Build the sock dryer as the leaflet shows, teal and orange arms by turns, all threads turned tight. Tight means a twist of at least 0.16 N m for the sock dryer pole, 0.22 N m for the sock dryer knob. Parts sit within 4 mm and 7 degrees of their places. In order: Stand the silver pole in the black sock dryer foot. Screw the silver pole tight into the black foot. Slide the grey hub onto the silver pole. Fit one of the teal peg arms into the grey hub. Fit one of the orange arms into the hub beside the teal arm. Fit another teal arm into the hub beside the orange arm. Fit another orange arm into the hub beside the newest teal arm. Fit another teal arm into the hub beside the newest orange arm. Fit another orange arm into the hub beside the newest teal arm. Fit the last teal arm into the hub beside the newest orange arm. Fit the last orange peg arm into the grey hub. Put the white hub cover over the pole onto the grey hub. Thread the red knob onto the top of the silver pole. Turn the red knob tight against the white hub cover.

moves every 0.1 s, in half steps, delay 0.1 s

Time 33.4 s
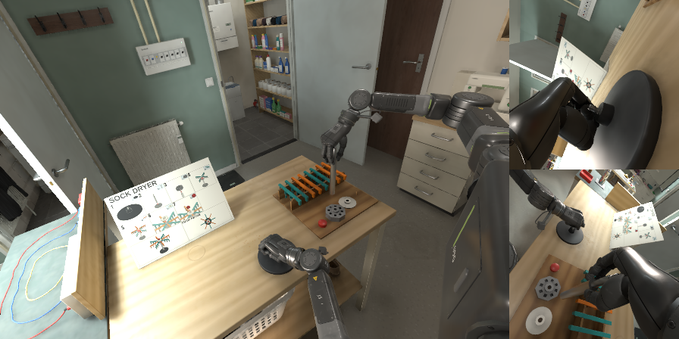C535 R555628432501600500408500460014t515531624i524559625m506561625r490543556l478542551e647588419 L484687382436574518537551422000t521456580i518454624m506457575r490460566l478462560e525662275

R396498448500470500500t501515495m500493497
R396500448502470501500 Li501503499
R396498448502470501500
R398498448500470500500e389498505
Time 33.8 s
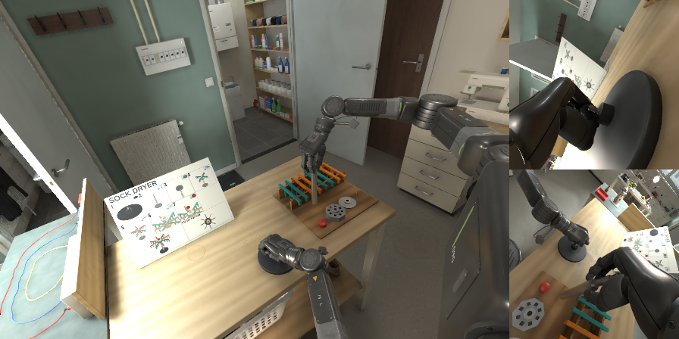C535 R534628422501600500419500441014t515531624i524559625m506561625r490543556l478542551e626588424 L484687382436574518537551422000t521456580i518455624m506457575r490460566l478462560e524662275

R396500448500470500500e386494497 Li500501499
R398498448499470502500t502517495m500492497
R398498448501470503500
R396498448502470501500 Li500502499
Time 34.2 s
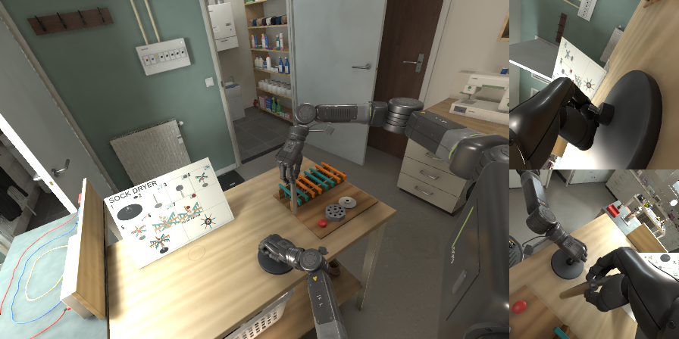C535 R514629411500600500433500426014t515531624i524559625m506561625r490543556l478542551e603588424 L484687382436574518537551422000t521456580i518454624m506457575r490460566l478462560e524663275

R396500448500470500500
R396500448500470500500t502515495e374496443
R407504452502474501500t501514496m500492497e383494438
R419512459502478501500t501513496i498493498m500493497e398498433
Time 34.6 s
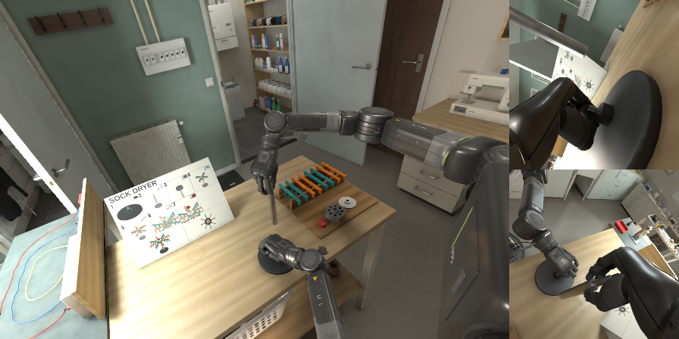C535 R493629401500600499450500413014t515531624i524559625m506561625r490543556l478542551e577588415 L484687382436575518537551422000t521456580i518455624m506457575r490460566l478462560e524662275

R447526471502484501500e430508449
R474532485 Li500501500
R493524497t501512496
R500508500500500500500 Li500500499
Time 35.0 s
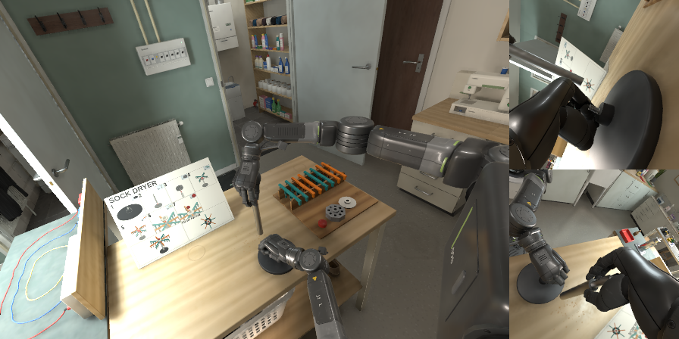C535 R481634395500600500461501408014t515531624i523559626m507561625r490543556l478542551e562589404 L484687382436575518537551422000t521456580i518455624m506457575r490460566l478462560e525662275

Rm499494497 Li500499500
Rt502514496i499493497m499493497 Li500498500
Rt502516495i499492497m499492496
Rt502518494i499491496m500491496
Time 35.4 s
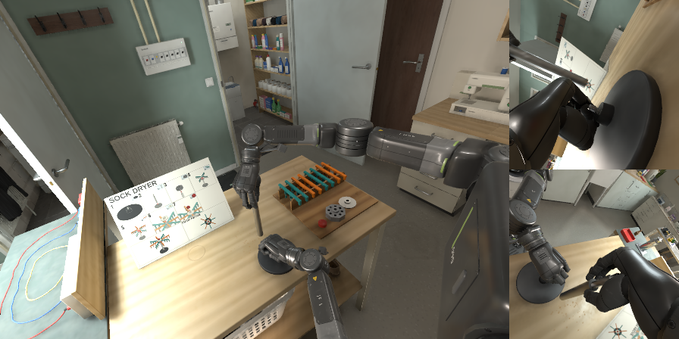C535 R481635395500600500461500408014t515531624i523559626m506561625r490543556l478542551e561590404 L484687382436575518537551422000t521456580i518454624m506457575r490460566l478462560e525662275

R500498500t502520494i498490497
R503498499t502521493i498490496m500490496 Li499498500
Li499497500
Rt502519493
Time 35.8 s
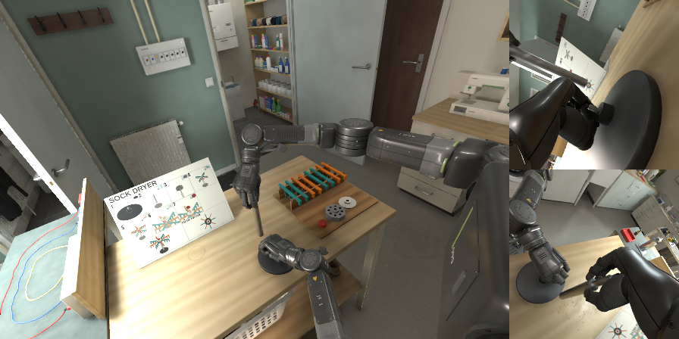C535 R481635395500600500461500408013t515531624i524559625m506561625r490543556l478542551e562590404 L484687382436575518537551422000t521456580i517454624m506457575r490460566l478462560e525662275

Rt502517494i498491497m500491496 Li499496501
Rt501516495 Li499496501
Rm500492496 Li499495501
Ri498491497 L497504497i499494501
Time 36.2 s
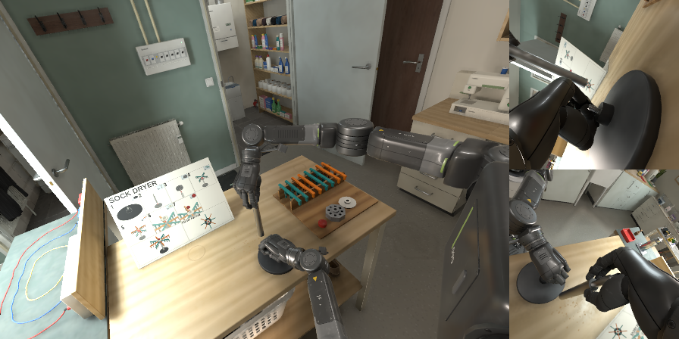C535 R481635395500600500461500408014t515531624i524559625m506561625r490543556l478542551e562590404 L484687382436575518537551422000t521456580i517453624m506457575r490460566l478462560e525662275

Rt501515495i498492497 L497484497
Rt501515496m500493497 L504464491i499493501
L519452475i499495501
Rt501516495m500492497 L538460457i500498501
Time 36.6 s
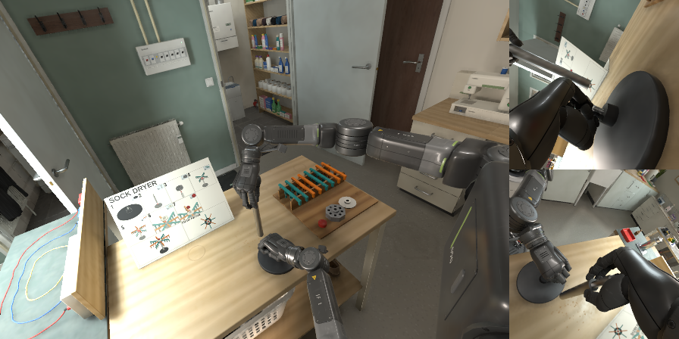C535 R481635395500600500461500408014t515531624i524559625m506561625r490543556l478542551e562590404 L484684381436575517538550422000t521456580i517451625m506457575r490460566l478462560e524662274

L549478445i500500501e515514454
L552494444i500501500e518514453
Rt501515496 L544502453
L531506468
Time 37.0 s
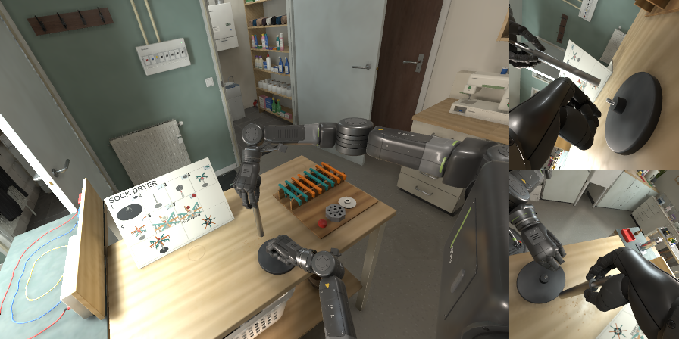C535 R481635395500600500461500408014t515531624i524559625m506561625r490543556l478542551e562590405 L492679372436575517538550422000t521456580i517451625m506457575r490460566l478462560e527665266

L516512483
Rt501513496i499493498m500493497 L506520492
Rt501512496i499494498m500494497 L502526496
L501526498
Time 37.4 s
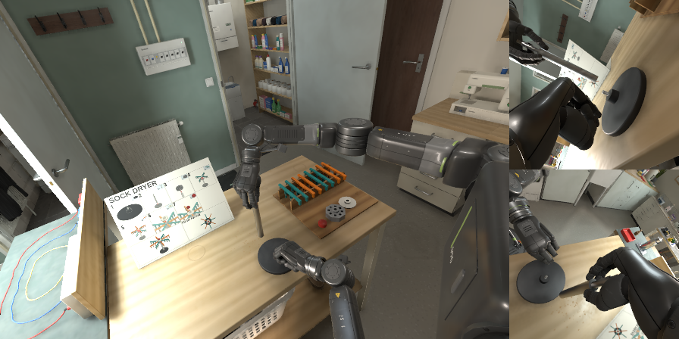C535 R481635395500600500461500408014t515531624i524559625m506561625r490543556l478542551e562590404 L496682368436575517538550422000t521456580i517452625m506457575r490460566l478462560e530667262

Rt501511497 L501522498
Rt501513496 L501518498
Rt502516495i499492497m499492496 L501516498
Rt502517495 L501514498
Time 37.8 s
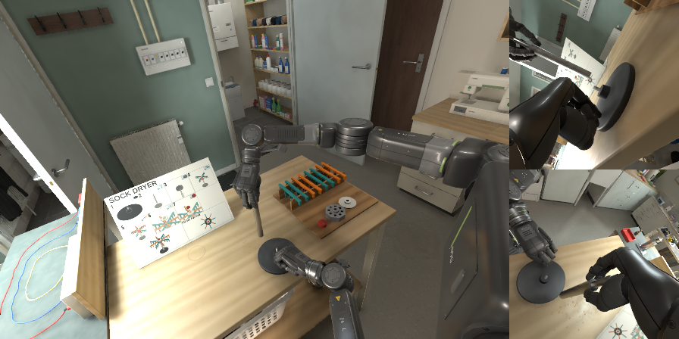C535 R481635395500600500461500408014t515531624i524559625m506561625r490543556l478542551e562590404 L496687368436575517538550422000t521456580i517452625m506457575r490460566l478462560e531667261

Ri498492497
Rt502518494i498492497m500491496 L500514500i500501500
Rm500491497 Li500502499
Ri498491497
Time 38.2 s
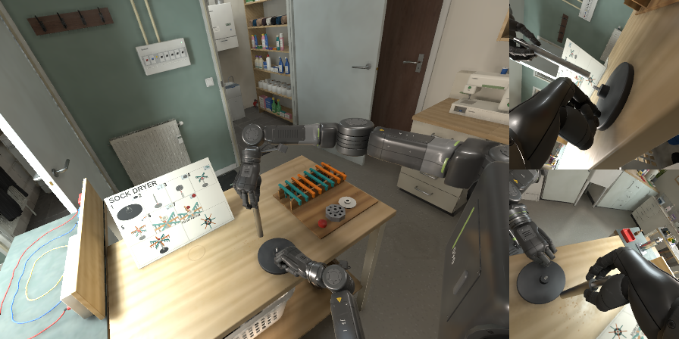C535 R482635394500600500461501408014t515531624i524559625m505560625r490543556l478542551e562590404 L497687368436574518537551422000t521456580i517451625m506457575r490460566l478462560e531667261

hold
R507500494 Li500501500
R514500487499498502500t501516495i498491497m500492496
R520502483
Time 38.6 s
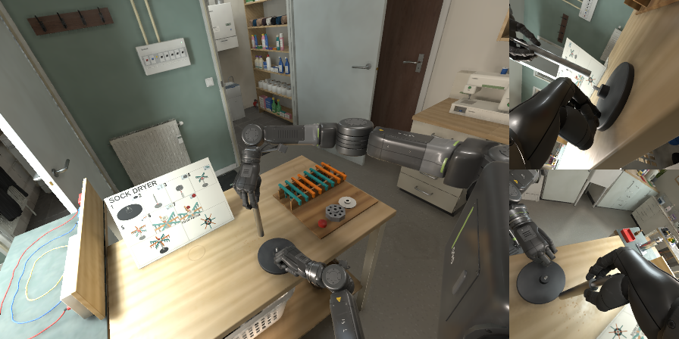C535 R482635394500600500461501408013t515531624i524559625m506561625r490543556l478542551e562590405 L496687368436574518537551423000t521456580i517452624m506457575r490460566l478462560e531667261

R520502483500498500500t501514495i499492497
R520502483500498500500t501514496
R519502482
R520502483498498499500t501517494i498492497 Li500502499
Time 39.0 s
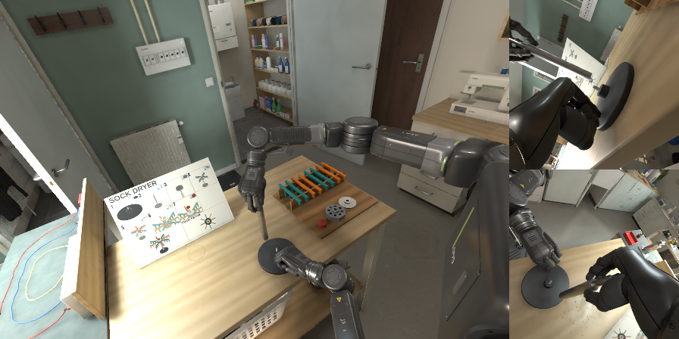C535 R486636391500600501463500407014t515531624i524559625m506560625r490543556l478542551e567591408 L496687368436574518537551423000t521456580i517451625m506457575r490460566l478462560e531667261

R520502483498498499500
R519502482
R519500482500498500500t502518494i498491497m500491496e517496511 Li500501500
R520500483t502520493i498490496m500490495 Li500499500
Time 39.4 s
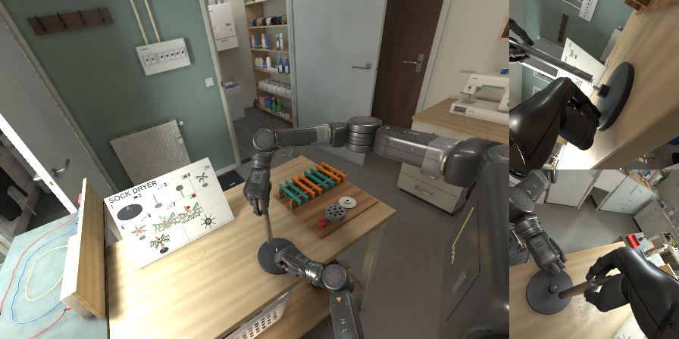C535 R490637387500600500464500407013t515531624i524559625m506561625r490543556l478542551e571592411 L496687368436574518537551423000t521456580i517452624m506457575r490460566l478462560e531667261

R521500481500498500500 Li500500501
R520504483500498500500 Li500501500
R519504482
R512506488t502521493 Li501503499
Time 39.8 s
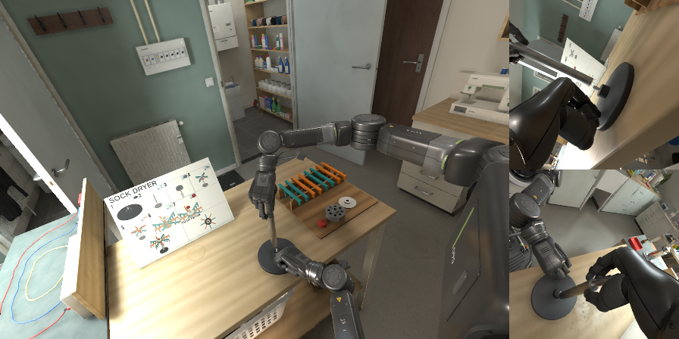C535 R494638383500600500465500406013t515531624i524559625m506560625r490543556l478542551e575592414 L497687368436574518537551423000t521456580i517451625m506457575r490460566l478462560e531667261

R504508495
R498510499
R497512501500498500500 Li501504499
R496516500t502519493i498490497m500490496
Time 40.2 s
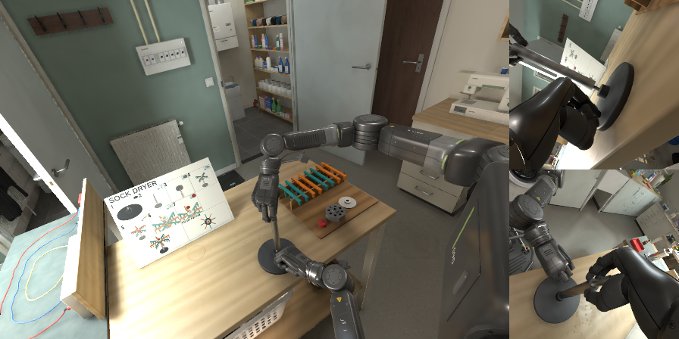C535 R496639382500600500465500406013t515531624i524559625m506560625r490543556l478542551e577593414 L497687368435574518537551423000t521456580i517451625m506457575r490460566l478462560e531667261

R493522501500502500500
R493524501501536498500t502520493 L499514502i501505498
R497522503499578497500t502522492i497489496m499489495e557486529 L499516502
R501518503498594499500t503523492e565450532
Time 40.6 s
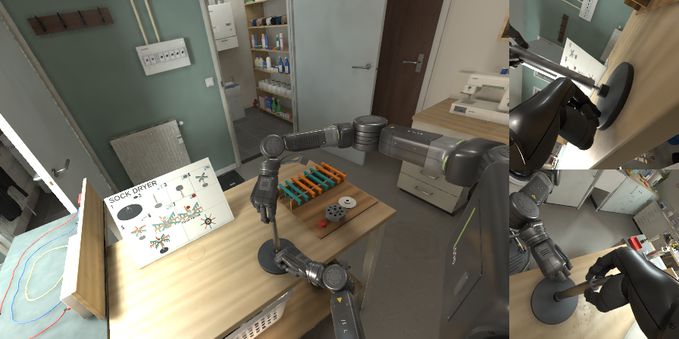C535 R494640381499600500458500409013t515531623i525558625m507560624r490543556l478542551e577594415 L497687368436574518537551423000t521456580i517450625m506457575r490460566l478462560e531667261

R503518503498588499500e544424519 Li501504499
R503518503499580497500t505523492e526416506 L499518502i501506498e496500500
R501518503499576497500e514424497 L497518501i501505499
R501518503499572497500e500436489 Li501507498
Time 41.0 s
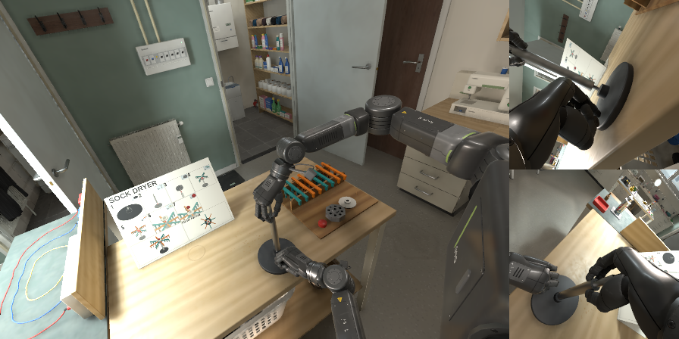C535 R494640381499600500414499449013t513531623i524558625m506560624r490543556l478542551e587580419 L497687368435574518537551423000t521456580i517450625m506457575r490460566l478462560e531666261

R501518503499570497500e489446485
R500518504499572497500e482468486 Li501508497
R500518504499578497500e475488487
R500518504501586498500e460494481
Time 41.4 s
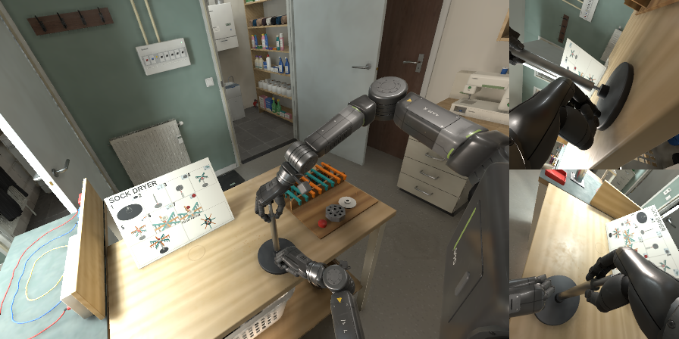C535 R495640381499600500400499496013t514531623i524558625m506560624r490543556l478542551e586569416 L497687368435574518537551423000t521456580i517450625m506457575r490460566l478462560e530667261

R501518503501594498500e444496472 Li502508497
R499518502499606497500e426500460
R498518504499616497500t506523492m500489496e416504452 Li502509497
R498518504499622497500e406510439
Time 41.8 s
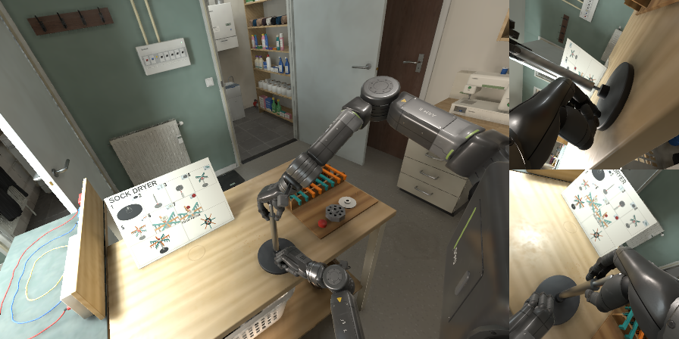C535 R494640381499600500417499556013t513531623i524558625m506560624r490543556l478542551e577567411 L497687368435574518537552423000t521456580i517451625m506457575r490460566l478462560e530667261

R501518503501622498500e412516437
R502518501499624497500e415526434
R502518501499604497500e431530443 Li501509497
R502518501500562496500
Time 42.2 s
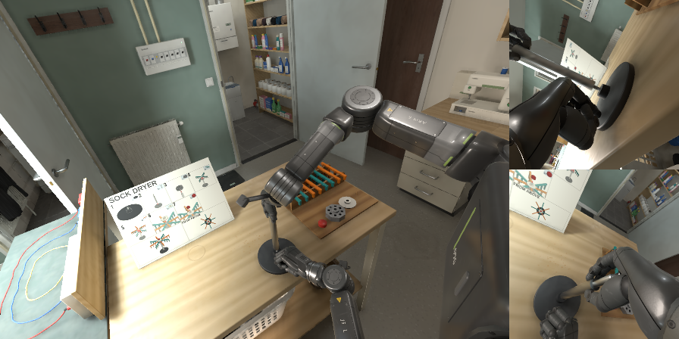C535 R494640382498600500486500599013t514531624i524558625m506560624r490543556l478542551e560568399 L496687368435574518537552423000t521456580i518451625m506457575r490460566l478462560e530667261

hold
R501498503500504500500t504520493i498489496m499491496 Li501507497
Rt503518494i498490496
R500500500500498500500t503515495i498492497m500493497 Li501506498
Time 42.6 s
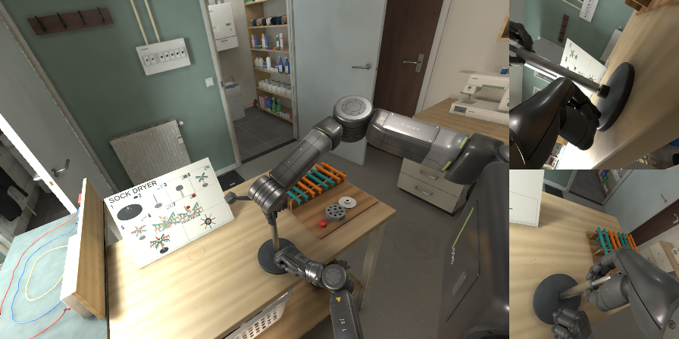C535 R495642381500600500513500599013t516531624i524559625m506560625r490543556l478542551e555571395 L496687368435574518537551423000t521456580i517453624m506457575r490460566l478462560e530667261

R499500502500468500500t501506498i499497499m501497499
R499500502500428500500t499500500i499500500m501501500
R499500502500404500500t499499500i500501500m500501500e559480551
R499500502500396500500t499499500i500501500m500502500
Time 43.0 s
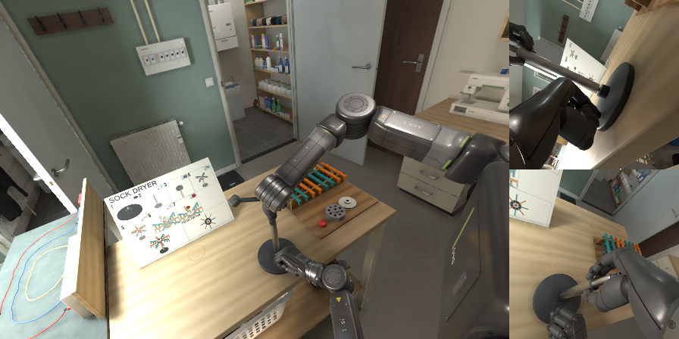C535 R495642382500600500491500600015t517530624i524560625m506561625r490543556l478542551e559570399 L496687368435574518537551423000t521456580i517452624m506457575r490460566l478462560e530667261

R500500500500396500500t499498500i500502500m500502500e574488555
R500500500500396500500t499496500i500504500m500504500
R499500502500394500500i500503500e577500548
R501500503500396500500t499499500i500503500m500503500r500500501l500500501
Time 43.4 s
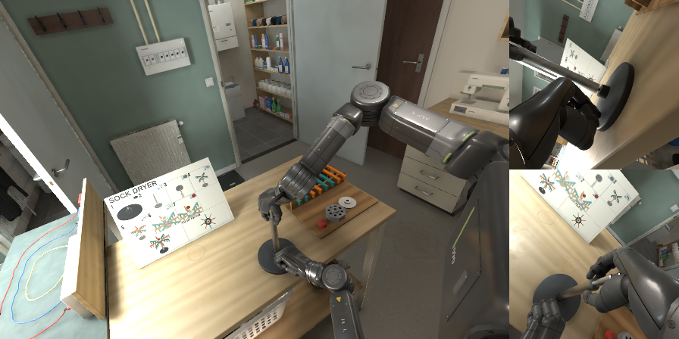C535 R495642381500600500427500568020t516528624i524563626m506564625r490543556l478542551e573568409 L496687368435574518537551423000t521456580i517452625m506457575r490460566l478462560e530667261

R499498502499406502500i500502500r500500503l500499504
R499498502497418501500i500502500r500499504l501497504e539494516
R498500504498424499500r500498507l501499504
R497498503499430502500r500499504
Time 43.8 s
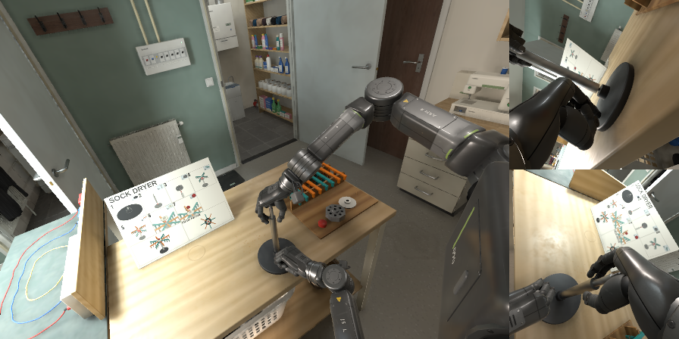C535 R495643381500600500400500508025t516526624i524566626m506566625r490542559l478540554e584568416 L496687368435574518537551423000t521456580i517452625m506457575r490460566l478462560e530667261

R497500503499434502500r500501503l500500502
R496498500500434500500m500501500r500500502l500500502e508568517
R497500501500426500500r500500502e500602515
R499502502500418500500l500500502e487610505 Le502502501
